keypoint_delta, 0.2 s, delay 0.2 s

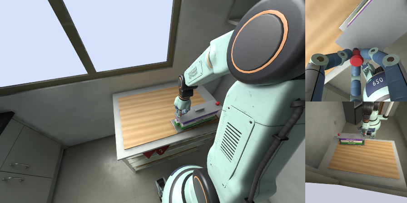R 174 557 380, 5 100 -1, 57 -4 -82, 18, tips 0 -16 147, 15 9 147, -16 9 146. Base. Camera 1552, 0 76 65, 100 0 0

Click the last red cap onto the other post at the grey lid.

R500516499509500489491501514t500506497i492496497m508495496 B500500500
